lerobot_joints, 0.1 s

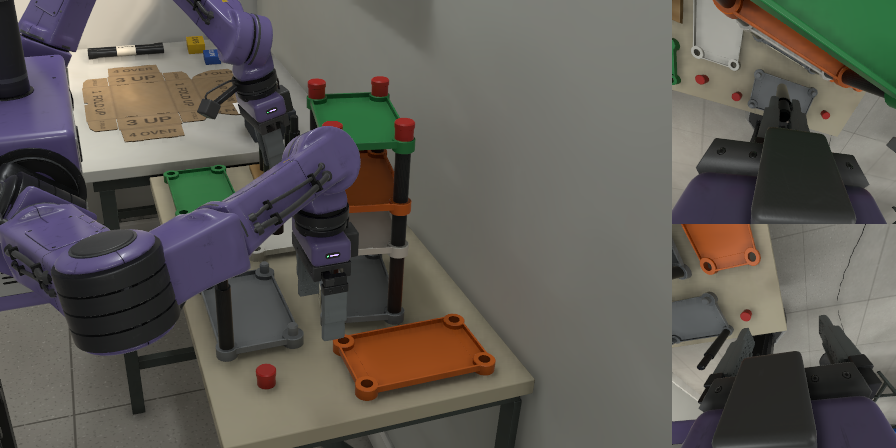R joints 144 74 43 126 70 105 -168, 400 -300 220, 0 0 -100, 0 -100 0, 94. L joints 154 12 48 112 -25 -68 91, 430 35 284, 21 3 -98, 13 -99 -1, 17. Torso joints 707. Base. Camera 137 -1114 821, 29 83 -49, 95 -32 1
{"right_j1.pos": 143.5, "right_j2.pos": 74.1, "right_j3.pos": 43.1, "right_j4.pos": 125.8, "right_j5.pos": 70.3, "right_j6.pos": 105.4, "right_j7.pos": -167.6, "right_grip.pos": 100, "left_j1.pos": 153.9, "left_j2.pos": 11.5, "left_j3.pos": 48.2, "left_j4.pos": 111.5, "left_j5.pos": -24.9, "left_j6.pos": -68.0, "left_j7.pos": 91.1, "left_grip.pos": 18, "t1.pos": 707.4, "forward.pos": 0.0, "left.pos": 0.0, "turn_left.pos": 0.0}

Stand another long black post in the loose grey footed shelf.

{"right_j1.pos": 143.5, "right_j2.pos": 74.1, "right_j3.pos": 43.1, "right_j4.pos": 125.8, "right_j5.pos": 70.3, "right_j6.pos": 105.3, "right_j7.pos": -167.6, "right_grip.pos": 100, "left_j1.pos": 150.2, "left_j2.pos": 0.1, "left_j3.pos": 51.2, "left_j4.pos": 105.0, "left_j5.pos": -23.2, "left_j6.pos": -64.8, "left_j7.pos": 97.2, "left_grip.pos": 0, "t1.pos": 707.5, "forward.pos": 0.0, "left.pos": 0.0, "turn_left.pos": 0.0}
